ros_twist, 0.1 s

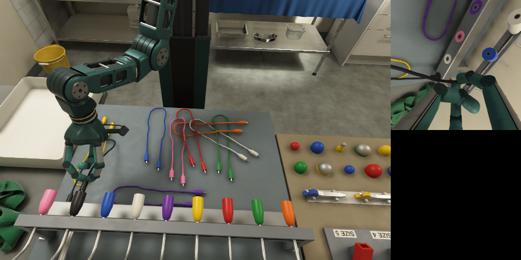R 535 -205 990, 70 0 -71, 71 -1 70, 16, tips 0 30 106, 9 5 148, -8 5 148. Base. Camera 780 68 1526, -61 0 -79, -3 100 3

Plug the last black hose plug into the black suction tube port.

twist: {linear: {x: 0.045, y: -0.004, z: 0.019}, angular: {x: 0.00, y: 0.00, z: 0.00}}
gripper: {position: 0.020}
thumb: {thumb_x: 0.000, thumb_y: 0.000, thumb_z: 0.000}
index: {index_x: 0.000, index_y: 0.000, index_z: 0.000}
middle: {middle_x: 0.000, middle_y: 0.000, middle_z: 0.000}
cmd_vel: {linear: {x: 0.000, y: 0.000}, angular: {z: 0.00}}
